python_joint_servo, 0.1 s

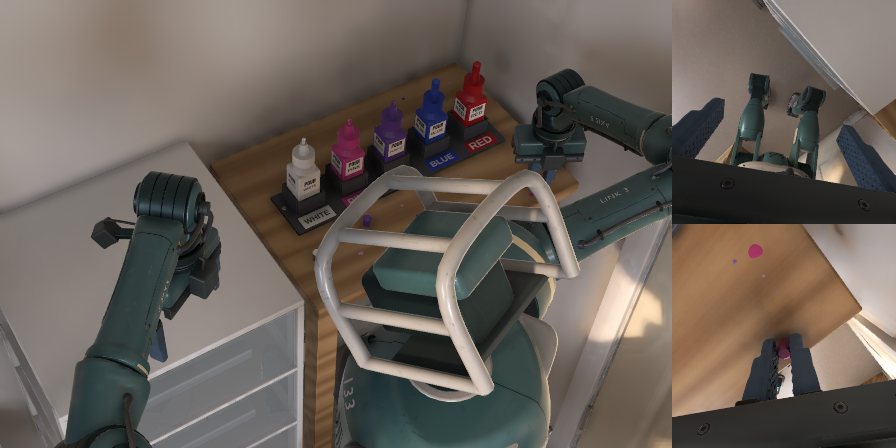R joints 64 142 -87 113 -77 71 -150, 74 -599 18, -1 -1 -100, -87 -49 1, 13. L joints 137 24 -97 98 -46 97 -106, 348 58 274, 0 0 -100, 0 -100 0, 110. Torso joints 266. Base. Camera -120 653 1336, 27 -59 -77, -89 -45 3
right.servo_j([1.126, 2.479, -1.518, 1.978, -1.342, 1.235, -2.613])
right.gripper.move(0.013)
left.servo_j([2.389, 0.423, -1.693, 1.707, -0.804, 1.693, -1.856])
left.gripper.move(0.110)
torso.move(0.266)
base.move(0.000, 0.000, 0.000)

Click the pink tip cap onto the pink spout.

right.servo_j([1.104, 2.494, -1.441, 1.982, -1.301, 1.287, -2.609])
right.gripper.move(0.000)
